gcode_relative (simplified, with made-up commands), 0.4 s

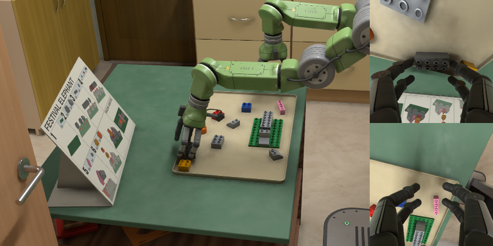R 433 -158 839, -1 0 -100, -96 -27 0, 43, tips 18 -29 147, 18 30 147, -18 30 147, -18 -30 146. L 667 206 793, 32 11 -94, -32 95 0, 70, tips 18 42 147, 18 -43 147, -18 -43 147, -18 44 147. Base. Camera 264 1584 1762, 23 -82 -53, -97 -23 -7

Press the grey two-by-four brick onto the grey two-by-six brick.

T1 G91 G1 X0.0 Y0.0 Z0.0 A0.0 B0.0 C0.0 S42.9
T2 G91 G1 X0.3 Y-0.3 Z10.7 A0.0 B0.0 C0.0 S58.4
T2 M100 (thumb) 0.0 0.7 0.1
T2 M100 (index) 0.0 0.7 0.1
T2 M100 (middle) 0.0 7.2 0.1
T2 M100 (ring) 0.0 -7.2 0.0
